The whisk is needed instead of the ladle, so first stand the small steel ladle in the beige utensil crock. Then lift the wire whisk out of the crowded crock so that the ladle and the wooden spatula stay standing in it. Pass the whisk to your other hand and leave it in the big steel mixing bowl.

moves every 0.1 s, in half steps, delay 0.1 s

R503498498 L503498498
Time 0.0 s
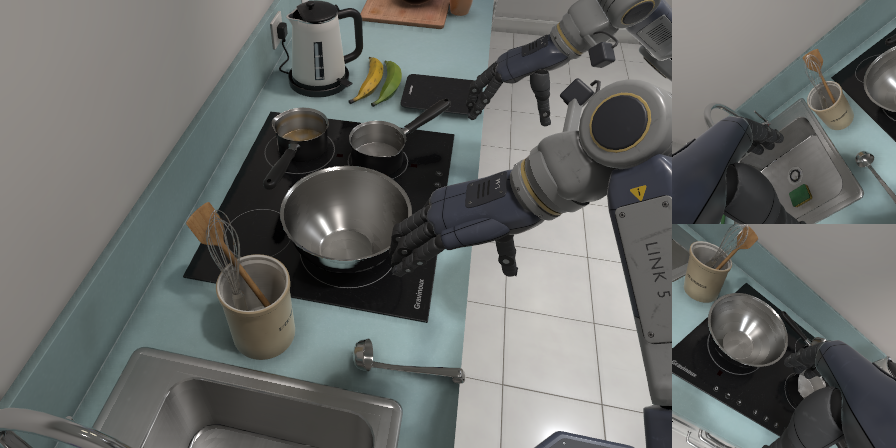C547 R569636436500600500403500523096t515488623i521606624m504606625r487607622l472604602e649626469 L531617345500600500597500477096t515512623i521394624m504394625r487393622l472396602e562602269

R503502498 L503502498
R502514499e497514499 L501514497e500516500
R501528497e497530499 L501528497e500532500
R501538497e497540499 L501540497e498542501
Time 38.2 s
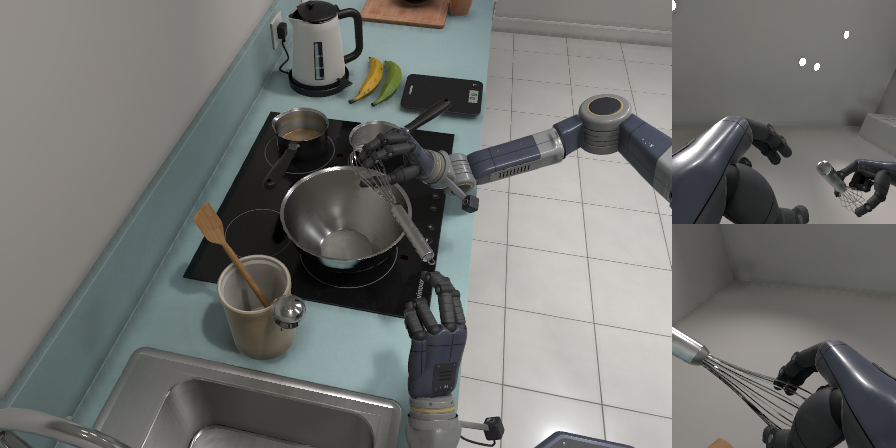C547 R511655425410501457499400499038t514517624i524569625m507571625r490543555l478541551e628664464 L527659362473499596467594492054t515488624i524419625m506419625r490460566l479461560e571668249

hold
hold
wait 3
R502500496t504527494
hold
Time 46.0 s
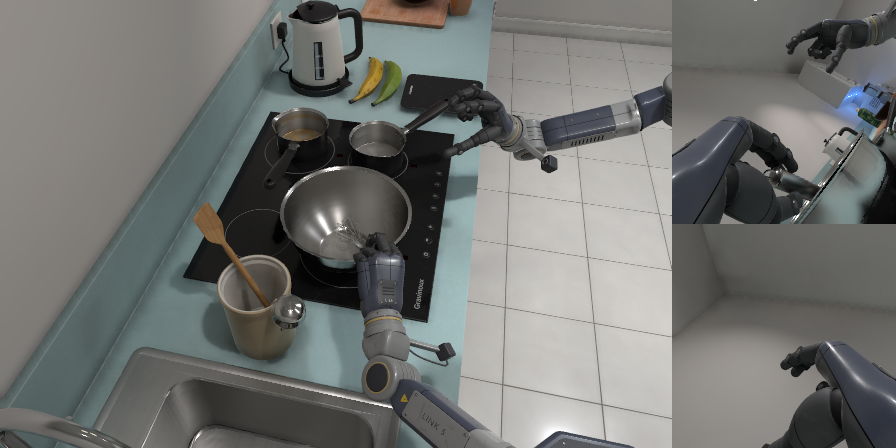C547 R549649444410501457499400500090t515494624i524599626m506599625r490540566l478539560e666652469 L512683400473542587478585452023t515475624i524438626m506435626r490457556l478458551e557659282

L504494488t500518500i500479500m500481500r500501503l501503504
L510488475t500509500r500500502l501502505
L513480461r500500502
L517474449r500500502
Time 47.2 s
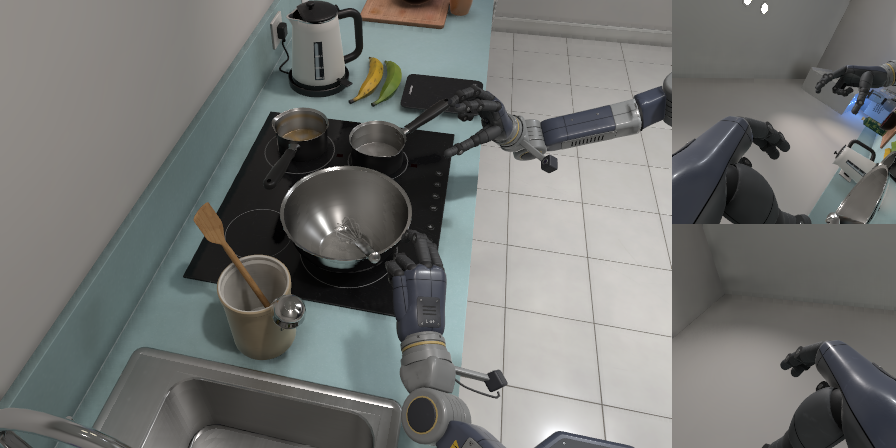C547 R550649444410501456499400500090t515494624i524599626m506599625r490540566l478539560e666652469 L524661377473542587478585452070t514495624i524411626m506411626r490459566l478461560e566642255

L508484490
hold
hold
hold
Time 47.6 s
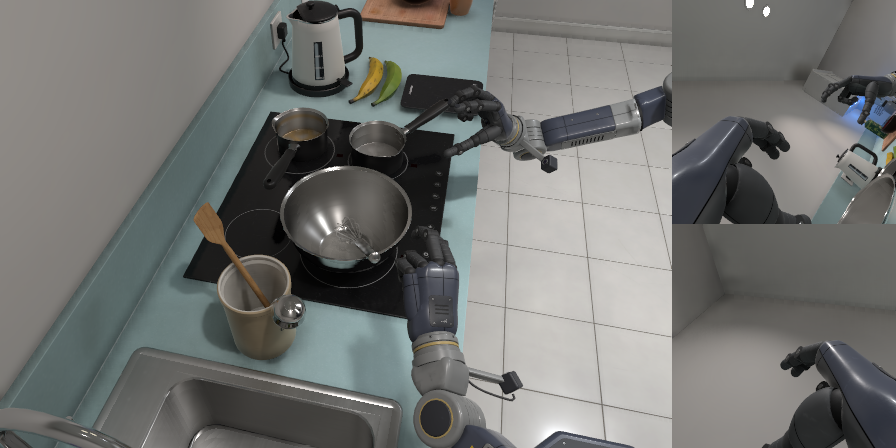C547 R549649444410501457499400500090t515494624i524599626m506599625r490540566l478539560e666652469 L526657374473542587478585452070t514495624i524411626m506411626r490460566l478461560e569639253

hold
hold
hold
hold
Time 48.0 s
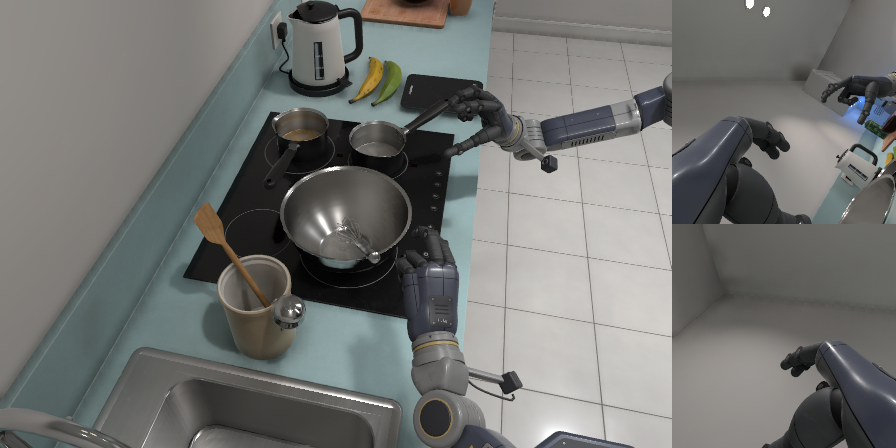C547 R549649444410501457499400500090t515494624i524599626m506599625r490540566l478539560e666652469 L526657375473542587478585452070t514495624i524411626m506411626r490460566l478461560e569639253

hold
hold
hold
hold
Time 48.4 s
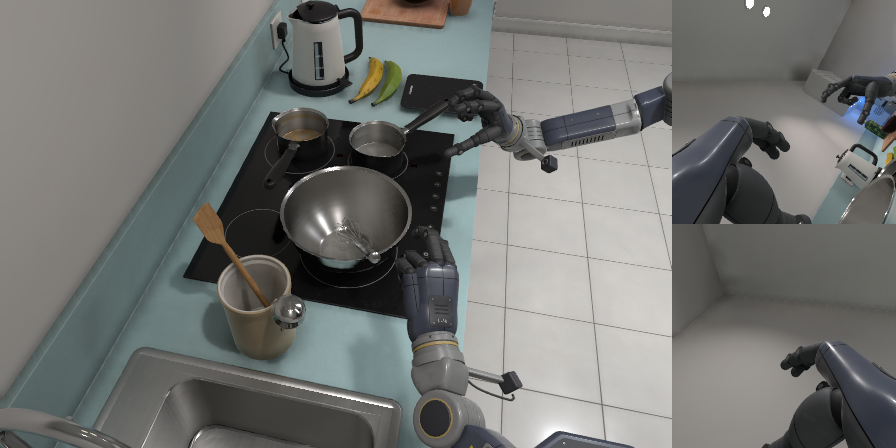C547 R549649444410501457499400500090t515494624i524599626m506599625r490540566l478539560e666652469 L526657375473542587478585452070t514495624i524411626m506411626r490460566l478461560e569639253

done
